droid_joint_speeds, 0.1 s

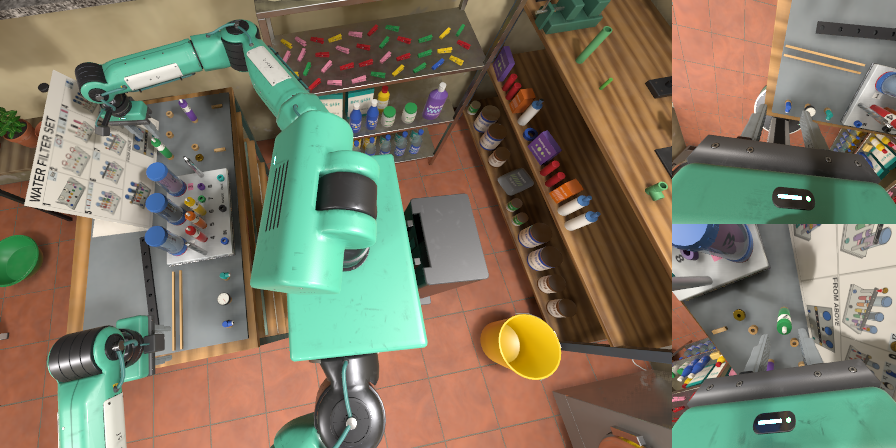R joints 76 65 -73 86 -97 94 113, 611 -503 1048, 0 -1 -100, 100 -6 0, 42. L joints 93 38 -83 121 -83 96 89, 465 118 1130, 0 0 -100, 11 -99 0, 50. Torso joints 717. Base. Camera 73 113 1836, -2 -31 -95, -99 10 -1

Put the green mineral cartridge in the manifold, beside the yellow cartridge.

[-0.11, -0.01, -0.03, -0.01, -0.04, -0.13, 0.00, 0.62, 0.00, 0.00, 0.00, 0.00, 0.00, 0.00, 0.00, 0.55, -0.002, 0.000, 0.000, 0.00]
